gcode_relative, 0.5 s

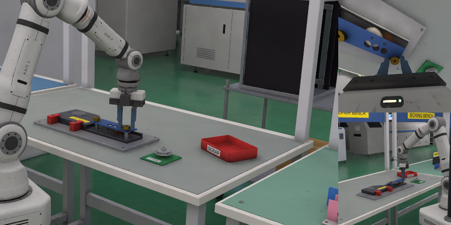R 505 63 67, -2 0 -100, 72 -69 -1, 31. Camera -448 -1467 592, 57 78 -25, 81 -58 5

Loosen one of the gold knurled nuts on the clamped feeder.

G91 G1 X0.5 Y0.7 Z0.0 A-0.2 B-0.1 C-1.6 S12.1
